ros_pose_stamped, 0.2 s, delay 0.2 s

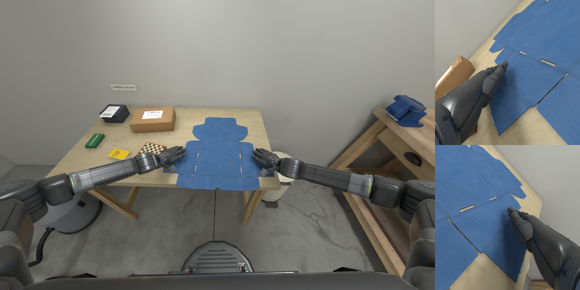R 481 -241 840, 11 3 -99, 97 23 11, 29, tips 55 104 74, 27 142 99, 4 153 102, -18 145 97, -39 120 89. L 507 213 839, 10 -4 -99, -94 33 -11, 29, tips 56 -104 74, 27 -142 99, 4 -153 102, -18 -145 98, -39 -121 88. Base. Head -1 48. Camera 71 -2 1481, 67 -1 -74, -2 -100 0
right_pose: {position: {x: 0.4808, y: -0.2413, z: 0.8395}, orientation: {x: 0.620, y: 0.782, z: 0.044, w: 0.034}}
right_gripper: {position: 0.0287}
right_thumb: {thumb_x: 0.0550, thumb_y: 0.1038, thumb_z: 0.0743}
right_index: {index_x: 0.0265, index_y: 0.1417, index_z: 0.0994}
right_middle: {middle_x: 0.0041, middle_y: 0.1533, middle_z: 0.1020}
right_ring: {ring_x: -0.0181, ring_y: 0.1452, ring_z: 0.0973}
right_little: {little_x: -0.0394, little_y: 0.1202, little_z: 0.0887}
left_pose: {position: {x: 0.5068, y: 0.2129, z: 0.8393}, orientation: {x: -0.578, y: 0.815, z: -0.044, w: 0.029}}
left_gripper: {position: 0.0285}
left_thumb: {thumb_x: 0.0561, thumb_y: -0.1040, thumb_z: 0.0740}
left_index: {index_x: 0.0268, index_y: -0.1419, index_z: 0.0991}
left_middle: {middle_x: 0.0041, middle_y: -0.1531, middle_z: 0.1022}
left_ring: {ring_x: -0.0176, ring_y: -0.1447, ring_z: 0.0978}
left_little: {little_x: -0.0393, little_y: -0.1206, little_z: 0.0883}
base: {forward: 0.0000, left: 0.0000, turn_left: 0.000}
head: {pan: -0.018, tilt: 0.837}

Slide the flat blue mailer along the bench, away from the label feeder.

right_pose: {position: {x: 0.4449, y: -0.2388, z: 0.8385}, orientation: {x: 0.621, y: 0.782, z: 0.043, w: 0.034}}
right_gripper: {position: 0.0288}
right_thumb: {thumb_x: 0.0552, thumb_y: 0.1035, thumb_z: 0.0743}
right_index: {index_x: 0.0273, index_y: 0.1446, index_z: 0.0955}
right_middle: {middle_x: 0.0044, middle_y: 0.1528, middle_z: 0.1027}
right_little: {little_x: -0.0400, little_y: 0.1222, little_z: 0.0863}
left_pose: {position: {x: 0.4692, y: 0.2140, z: 0.8388}, orientation: {x: -0.578, y: 0.815, z: -0.044, w: 0.029}}
left_gripper: {position: 0.0279}
left_thumb: {thumb_x: 0.0558, thumb_y: -0.1037, thumb_z: 0.0740}
left_index: {index_x: 0.0265, index_y: -0.1436, index_z: 0.0955}
left_middle: {middle_x: 0.0044, middle_y: -0.1523, middle_z: 0.1028}
left_ring: {ring_x: -0.0176, ring_y: -0.1448, ring_z: 0.0977}
left_little: {little_x: -0.0397, little_y: -0.1222, little_z: 0.0855}
